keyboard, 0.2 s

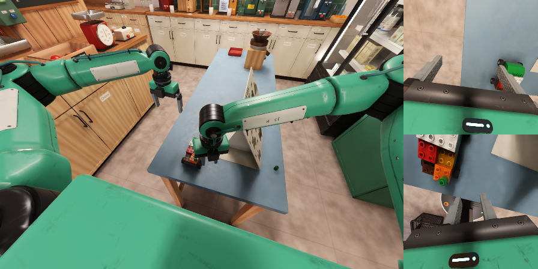R 29 457 253, 0 100 0, 99 0 17, 36. L -152 396 500, -1 100 0, 94 1 -35, 110. Base. Head 17 50. Camera 573, 0 77 64, 100 0 0

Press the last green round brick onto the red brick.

R> d43 f4 s18 q1
